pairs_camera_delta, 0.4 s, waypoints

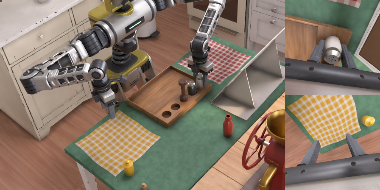R -137 62 1622, 12 74 66, 51 52 -69, 64. L 273 -65 1914, 11 74 66, 71 40 -58, 40. Base. Camera 1320, -12 -74 -67

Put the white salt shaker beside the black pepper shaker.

R: position x=+4 y=+10 z=-5 | L: position x=+1 y=+1 z=+2 rotation rx=+0.4 ry=+0.2 rz=-0.3 grip=+24 | base forward=+0 left=+0 turn_left=+0.0
